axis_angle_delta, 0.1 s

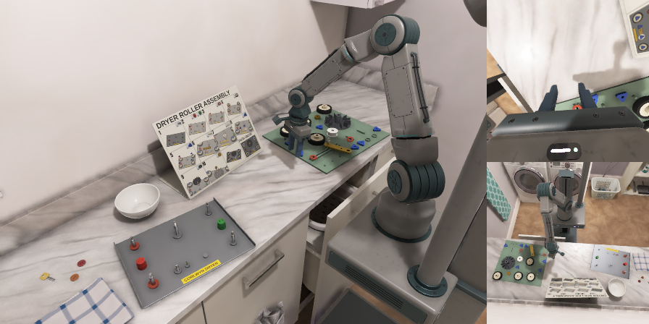R 506 -58 100, 3 5 -100, 94 -33 1, 41. Base. Camera -138 802 821, 60 -55 -59, -70 -72 -4

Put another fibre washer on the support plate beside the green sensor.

position: -0.8 -5.7 -0.1; rotation: -0.62 0.33 0.72 2.8
base: 0.0 0.0 0.0
